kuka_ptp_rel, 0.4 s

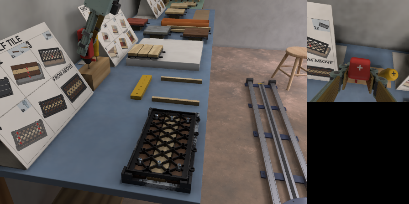R joints 10 52 92 27 10 -35, 1023 -148 123, 45 0 -89, 0 -100 0, 41. Torso joints 228. Camera 563 777 452, 18 -85 -50, -98 -21 -1

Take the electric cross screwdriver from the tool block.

PTP_REL {A1 0.02, A2 -2.17, A3 0.04, A4 -4.28, A5 1.95, A6 4.35}
GRIP(31.8)
